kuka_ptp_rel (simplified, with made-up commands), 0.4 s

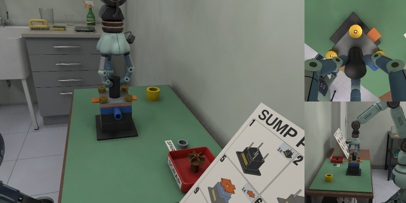R joints -5 7 113 -1 50 81, 398 39 181, 1 1 -100, 26 -97 -1, 28, tips 0 -22 145, 20 11 145, -18 12 144. Torso joints 235. Base. Camera 331 -611 435, 26 86 -45, 96 -26 6

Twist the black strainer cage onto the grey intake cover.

PTP_REL {A1 -0.04, A2 -0.87, A3 -0.48, A4 0.00, A5 1.31, A6 0.02}
GRIP(15.2)
SET_thumb({thumb_x 0.0, thumb_y -25.5, thumb_z 14.2})
SET_index({index_x 30.1, index_y 16.4, index_z 23.2})
SET_middle({middle_x -29.7, middle_y 17.6, middle_z 24.0})
